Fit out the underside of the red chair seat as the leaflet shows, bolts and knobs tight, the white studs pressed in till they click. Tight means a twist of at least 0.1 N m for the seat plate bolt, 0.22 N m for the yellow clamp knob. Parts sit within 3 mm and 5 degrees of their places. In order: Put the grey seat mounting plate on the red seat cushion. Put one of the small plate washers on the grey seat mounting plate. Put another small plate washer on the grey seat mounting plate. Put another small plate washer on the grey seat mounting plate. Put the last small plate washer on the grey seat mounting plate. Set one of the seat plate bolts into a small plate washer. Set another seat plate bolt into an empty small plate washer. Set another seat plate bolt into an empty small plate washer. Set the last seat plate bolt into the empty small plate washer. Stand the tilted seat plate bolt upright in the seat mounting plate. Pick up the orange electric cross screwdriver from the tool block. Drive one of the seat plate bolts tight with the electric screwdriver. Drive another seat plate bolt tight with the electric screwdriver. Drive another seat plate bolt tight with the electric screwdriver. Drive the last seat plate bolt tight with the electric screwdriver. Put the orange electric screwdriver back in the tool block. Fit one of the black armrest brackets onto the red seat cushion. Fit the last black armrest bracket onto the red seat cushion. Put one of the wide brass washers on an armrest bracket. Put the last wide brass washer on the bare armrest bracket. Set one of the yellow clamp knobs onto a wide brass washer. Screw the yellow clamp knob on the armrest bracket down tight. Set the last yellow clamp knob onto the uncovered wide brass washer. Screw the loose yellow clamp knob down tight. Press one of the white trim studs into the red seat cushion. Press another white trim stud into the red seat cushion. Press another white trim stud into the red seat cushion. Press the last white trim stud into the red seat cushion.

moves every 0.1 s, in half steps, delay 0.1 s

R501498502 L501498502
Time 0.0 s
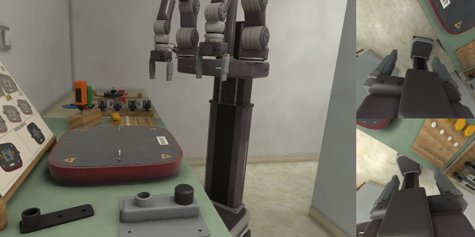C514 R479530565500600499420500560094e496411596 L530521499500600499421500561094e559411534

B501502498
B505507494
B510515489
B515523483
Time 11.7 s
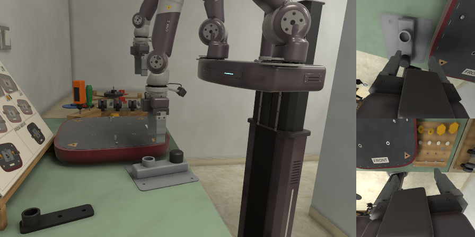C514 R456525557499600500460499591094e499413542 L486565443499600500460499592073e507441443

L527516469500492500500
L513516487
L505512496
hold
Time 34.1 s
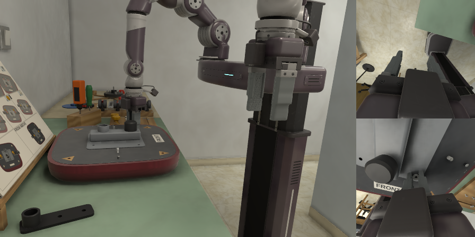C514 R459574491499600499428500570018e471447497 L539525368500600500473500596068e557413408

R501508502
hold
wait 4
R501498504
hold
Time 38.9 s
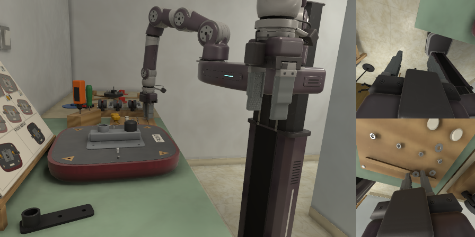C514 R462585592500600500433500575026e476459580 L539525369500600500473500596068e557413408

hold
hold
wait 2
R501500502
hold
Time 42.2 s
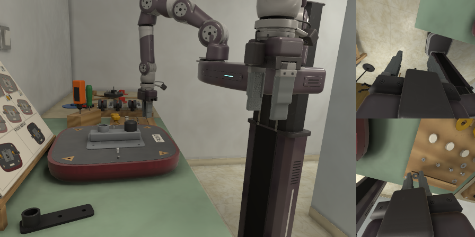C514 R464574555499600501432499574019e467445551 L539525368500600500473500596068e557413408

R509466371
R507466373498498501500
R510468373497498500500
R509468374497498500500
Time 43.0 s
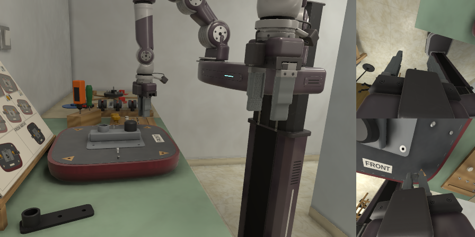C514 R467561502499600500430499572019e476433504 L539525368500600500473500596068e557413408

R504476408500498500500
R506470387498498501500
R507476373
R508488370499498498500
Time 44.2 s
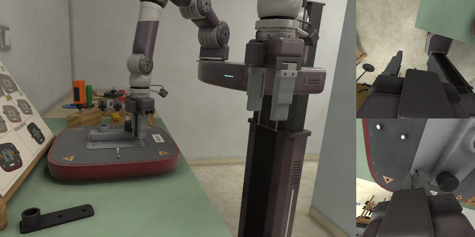C514 R469569457499600499429500570019e486445476 L539525368500600500473500596068e557413408

hold
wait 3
R501498504
hold
R501500504
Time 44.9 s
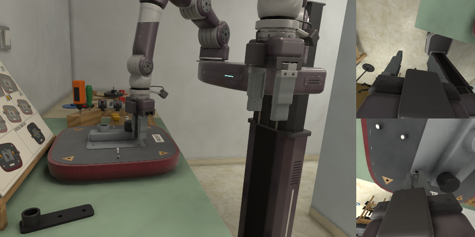C514 R469569458499600499429500570019e486445476 L539525368500600500473500596068e557413408

hold
hold
R500510503
R500520503
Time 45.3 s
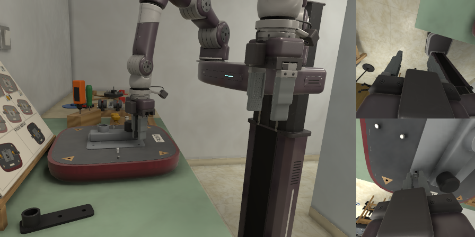C514 R469570458499600499429500570019e485446476 L539525368500600500473500596068e557413408

R500520503
R500516503
R501512502
R501508502
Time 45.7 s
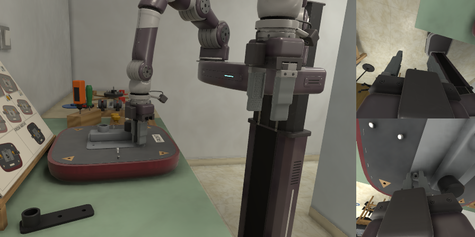C514 R469574458499600499429500570019e485449475 L539525368500600500473500596068e557413408

hold
R500500503
hold
hold
R501500502500500500510
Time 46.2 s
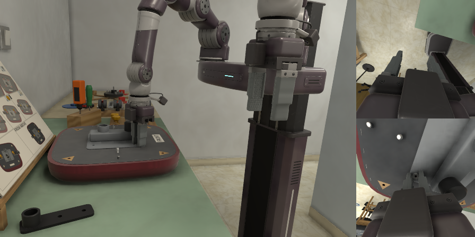C514 R469575458499600499429500570019e484450475 L539525368500600500473500596068e557413408

R501500502500500500504
hold
hold
R500496503
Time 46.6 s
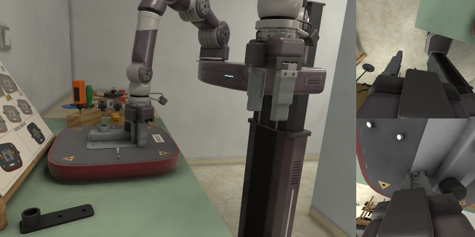C514 R469575458499600499429500570023e484451475 L539525368500600500473500596068e557413408

R501478504
R499452506
R498424517
R496406534500498500500
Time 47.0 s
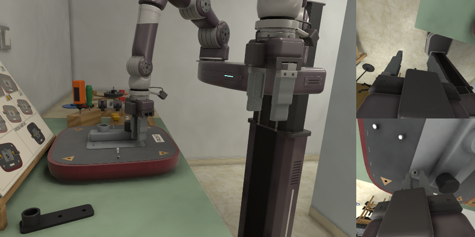C514 R468566459499600499429500570023e486442478 L539525368500600500473500596068e557413408

R491416560500496500500
R485440588502494499500
R478478608502492499500
R476510622502492499500
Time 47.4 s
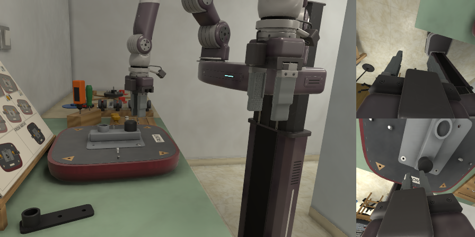C514 R466553473499600499426500567023e487431488 L540525368500600500473500596068e557413408

R477524627502492499500
R477526627500492500503
R478526628501492502500
R477526630501492502500
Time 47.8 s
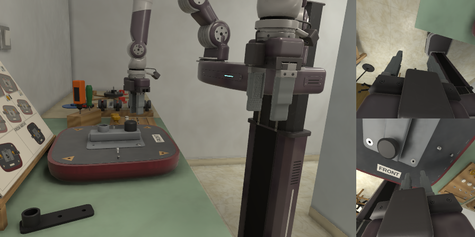C514 R459558503499600499422500562026e475432509 L539525368500600500473500596068e557413408

R477526630502490499500
R477528630502490499500
R477528630501492502500
R477528630501492502500
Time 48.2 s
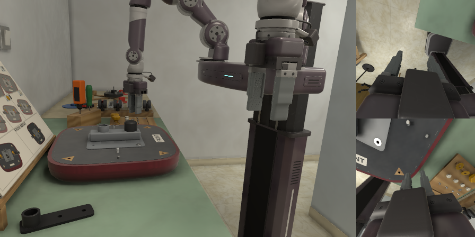C514 R454564530500600499418501557026e468438531 L539525368500600500473500596068e557413408

R478526628501492502500
R478526631501492502500
R477526630503492500500
R477528630503490500500
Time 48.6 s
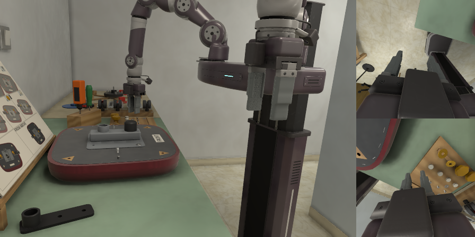C514 R449569554500600499415501552026e467442547 L539525368500600500473500596068e557413408

R478528628503490500500
R477526627503492500500
R478524618503492500500
R483520605501494502500
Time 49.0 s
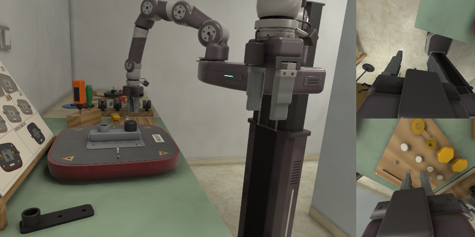C514 R444575580500600499412501547026e469452565 L539525369500600500473500596068e557413408

R488520575501496502500
R494520545504496502500
R498518520
R499512506
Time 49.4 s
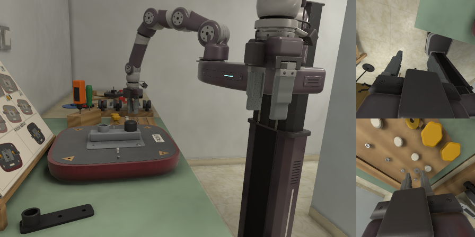C514 R442580594500600500410500544026e471461574 L539525369500600500473500596068e557413408

hold
hold
R503498500
hold
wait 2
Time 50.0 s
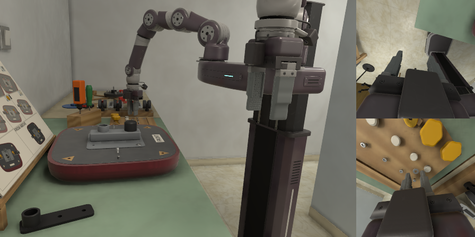C514 R442581595500600501410499544026e471462574 L539525369500600500473500596068e557413408

R503498498
R502498496
hold
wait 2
R504500502500506500500
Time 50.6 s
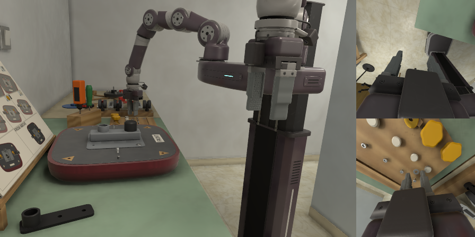C514 R442581594500600501410499544026e471462574 L539525369500600500473500596068e557413408

R505502504500514500500
R508504507500522500500
R507504509500528500500
R506508508500528500500
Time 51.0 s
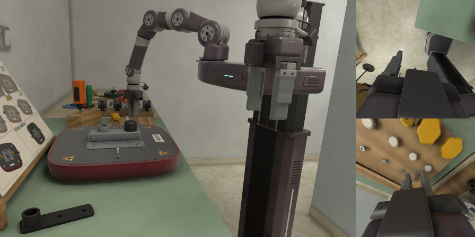C514 R443582595500600501416500554026e471464575 L539525369500600500473500596068e557413408

R505512506500524500500
R505520504
R503526500
R500518500
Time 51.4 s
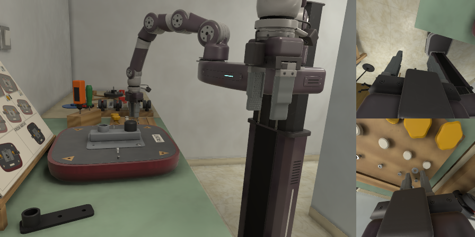C514 R443586596500600500424500565026e471468576 L539525369500600500473500596068e557413408

hold
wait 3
R503500500
hold
R502500499
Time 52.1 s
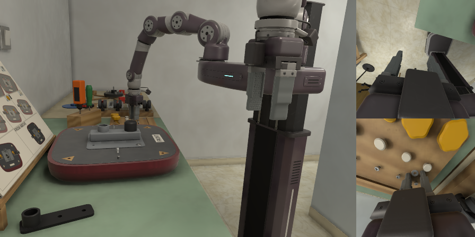C514 R443588596500600500424500565026e471469576 L539525369500600500473500596068e557413408

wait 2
R502500499500502500497
R502500499500502500496
hold
R503500500500498500497
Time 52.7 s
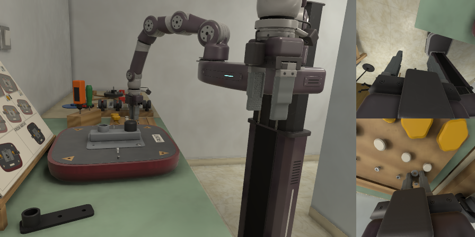C514 R443588596500600501425499566022e471469576 L539525369500600500473500596068e557413408

hold
R502500499500500500497
hold
hold
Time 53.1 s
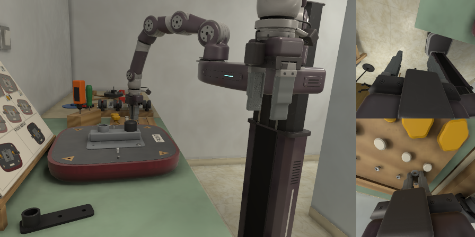C514 R443588596500600501424499565018e471469576 L539525369500600500473500596068e557413408

R503500500500500500496
R503500500500500500509
hold
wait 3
R501484492500498500500
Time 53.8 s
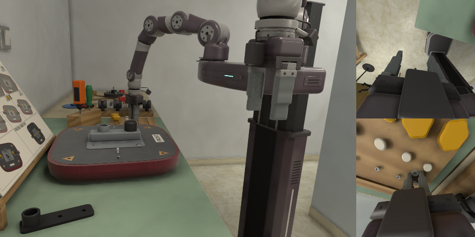C514 R443588596500600501424499565018e471469576 L539525369500600500473500596068e557413408

R498468478500496500500
R492458451500488500500
R490460422500482500500
R487466399499476498500
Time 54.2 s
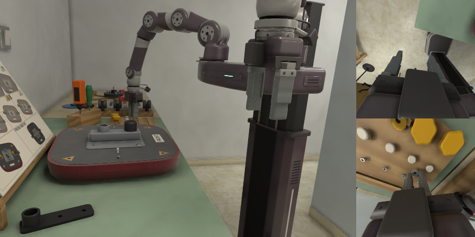C514 R442582589499600501420499561018e469460569 L539525369500600499473500596068e557413408

R485476385497472500500
R482480379497470500500
R484480378498470501500
R484480378498470501500
